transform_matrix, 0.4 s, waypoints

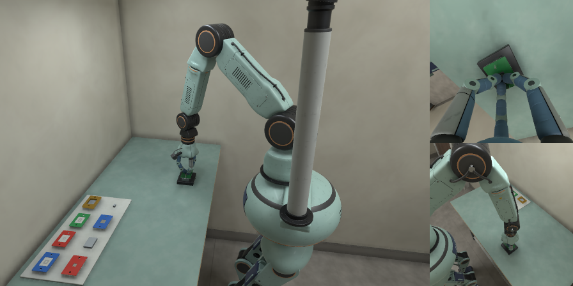R 386 -130 48, 0 0 -100, 68 -73 0, 4, tips 0 -9 147, 9 6 146, -10 6 147. Base. Camera -17 833 739, 25 -85 -46, -95 -31 5
matrix: 0.733 0.680 -0.002 0.386 0.680 -0.733 0.003 -0.130 0.001 -0.004 -1.000 0.048; gripper: 0.004; thumb: 0.000 -0.009 0.147; index: 0.009 0.006 0.146; middle: -0.010 0.006 0.147
base: 0.000 0.000 0.000

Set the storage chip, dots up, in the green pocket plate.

matrix: 0.734 0.680 -0.001 0.386 0.680 -0.734 0.004 -0.130 0.001 -0.004 -1.000 0.047; gripper: 0.011; thumb: 0.000 -0.014 0.147; index: 0.012 0.007 0.147; middle: -0.012 0.007 0.147
